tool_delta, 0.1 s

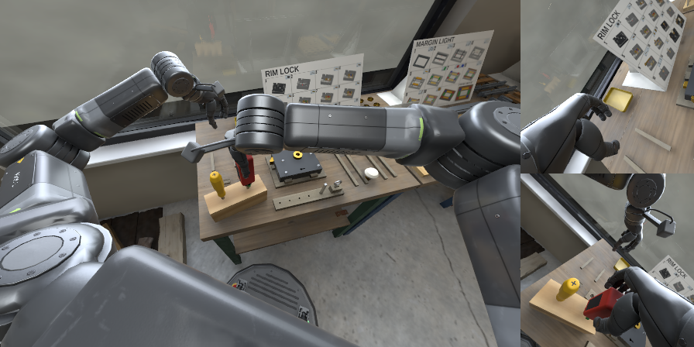R -61 360 289, -1 100 0, -40 0 92, 58, tips 15 11 124, 21 83 125, 4 84 125, -12 84 122, -28 86 110. L -153 385 507, 0 100 0, -35 0 -94, 46, tips 15 -17 124, 23 -77 125, 6 -77 126, -10 -40 66, -22 -39 59. Base. Head 21 51. Camera 558, -2 81 58, 100 2 0

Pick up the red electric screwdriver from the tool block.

R500500516500500500499t500500500i500500500m500500500r500500500l500500500 L500500500500500500501t500500500i500500500m500500500r500500500l501500499 B500500500
